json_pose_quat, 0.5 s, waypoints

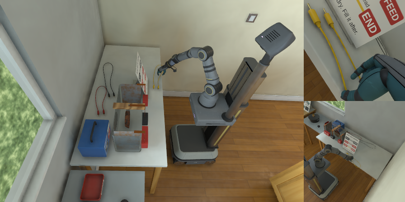R 409 -334 845, 3 -18 -98, 100 9 1, 16, tips 12 19 105, 13 59 105, 5 36 63. Base. Camera 622 895 1906, -8 -65 -76, -100 5 7
{"arm": {"position": [0.409, -0.334, 0.845], "rotation": [0.071, 0.672, 0.735, -0.055], "gripper": 0.016, "thumb": [0.012, 0.019, 0.105], "index": [0.013, 0.059, 0.105], "middle": [0.005, 0.036, 0.063]}, "base": [0.000, 0.000, 0.000]}

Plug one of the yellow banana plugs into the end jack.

{"arm": {"position": [0.427, -0.258, 0.869], "rotation": [-0.179, 0.688, 0.661, 0.242], "middle": [0.005, 0.037, 0.063]}}
